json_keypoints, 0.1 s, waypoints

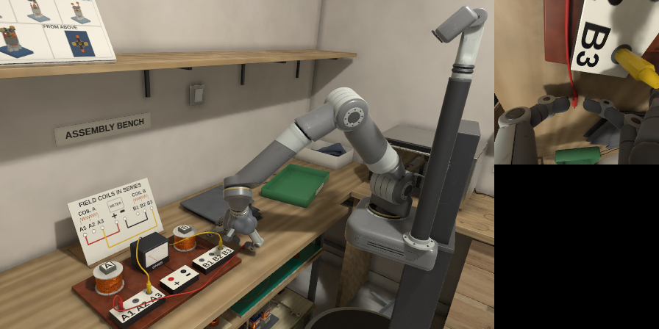R 480 292 21, 9 -34 -93, 100 1 9, 20, tips 0 -23 158, 30 125 157, 0 21 160, -30 124 157. Base. Camera -45 1245 743, 45 -82 -36, -87 -50 5
{"arm": {"points": [468.8, 333.3, 132.7, 459.7, 291.7, 18.7, 499.8, 292.1, 22.5], "thumb": [0.0, -22.9, 158.4], "index": [30.3, 124.6, 156.8], "middle": [0.0, 20.7, 160.1], "ring": [-30.3, 124.5, 156.6]}, "base": [0.0, 0.0, 0.000]}

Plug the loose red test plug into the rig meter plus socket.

{"arm": {"points": [468.7, 332.1, 115.1, 459.5, 291.0, 0.9, 500.3, 291.3, 4.9], "thumb": [0.0, -22.7, 158.4], "index": [30.3, 124.2, 157.0], "middle": [0.0, 20.6, 160.6], "ring": [-30.3, 124.5, 156.5]}}
